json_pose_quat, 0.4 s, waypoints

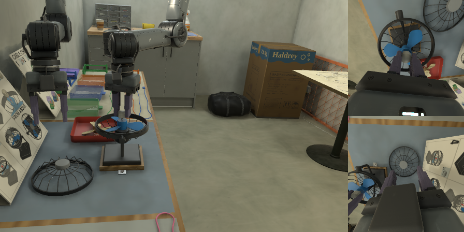R 537 -158 195, 21 6 -98, 27 -96 0, 58. L 421 23 171, 0 0 -100, -30 -95 0, 26. Base. Camera 1273 65 514, -92 13 -38, 11 99 7
{"right": {"position": [0.537, -0.158, 0.195], "rotation": [0.015, -0.985, -0.134, -0.109], "gripper": 0.058}, "left": {"position": [0.421, 0.023, 0.171], "rotation": [0.000, -0.988, 0.152, 0.001], "gripper": 0.026}, "base": [0.000, 0.000, 0.000]}

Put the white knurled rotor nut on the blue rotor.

{"right": {"rotation": [0.017, -0.984, -0.139, -0.108]}, "left": {"position": [0.420, 0.024, 0.166], "rotation": [-0.001, -0.988, 0.156, -0.003], "gripper": 0.000}}
